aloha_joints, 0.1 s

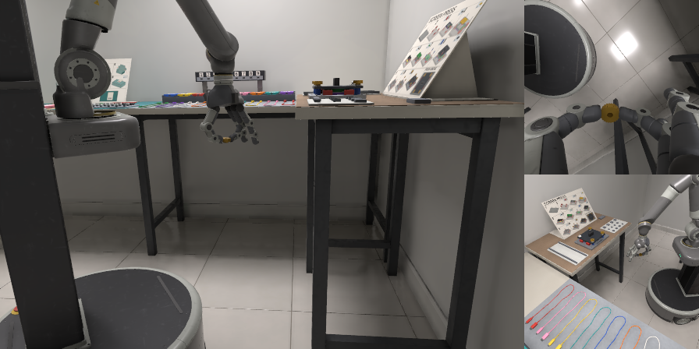R joints 7 13 7 132 -13 41 -17, 440 -2 728, 0 0 -100, 99 15 0, 24, tips 0 -27 158, 30 96 176, 0 20 160, -30 95 176. Torso joints 550. Base. Camera -47 -997 909, 51 82 -26, 85 -53 -2
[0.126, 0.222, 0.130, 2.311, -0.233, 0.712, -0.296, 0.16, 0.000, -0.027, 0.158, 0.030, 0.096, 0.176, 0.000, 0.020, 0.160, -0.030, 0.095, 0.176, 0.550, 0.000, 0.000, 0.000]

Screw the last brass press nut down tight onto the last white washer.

[0.125, 0.233, 0.129, 2.313, -0.232, 0.697, -0.289, 0.06, 0.000, -0.022, 0.155, 0.030, 0.096, 0.176, 0.000, 0.012, 0.156, -0.030, 0.095, 0.177, 0.573, 0.000, 0.000, 0.000]
